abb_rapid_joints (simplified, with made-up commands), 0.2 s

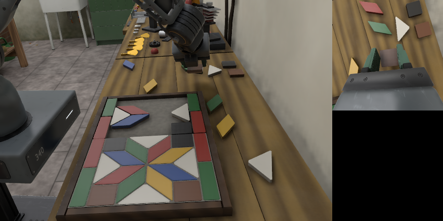R joints -18 35 101 67 44 59, 523 278 67, 9 70 -71, 100 -6 7, 44. Torso joints 329. Camera 541 -527 365, -12 86 -50, 99 10 -6
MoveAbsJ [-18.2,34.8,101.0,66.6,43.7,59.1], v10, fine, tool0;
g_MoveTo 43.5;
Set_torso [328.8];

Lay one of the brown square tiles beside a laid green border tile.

MoveAbsJ [-12.1,31.5,107.0,65.0,48.4,51.4], v300, fine, tool0;
g_MoveTo 37.6;
